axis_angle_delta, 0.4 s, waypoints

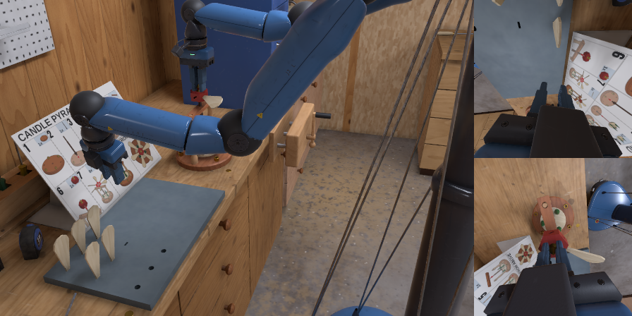R 662 73 252, 1 1 -100, -94 -35 -1, 14. L 553 471 157, 25 -25 -94, 95 25 19, 25. Base. Camera -293 913 692, 60 -63 -48, -73 -68 -3

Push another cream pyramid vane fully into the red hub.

right position: 0.0 0.0 0.0; rotation: 0.00 0.00 1.00 6.7; gripper: 0.0
left position: -1.2 5.8 -1.7; rotation: 0.56 0.70 0.44 17.0
base: 0.0 0.0 0.0
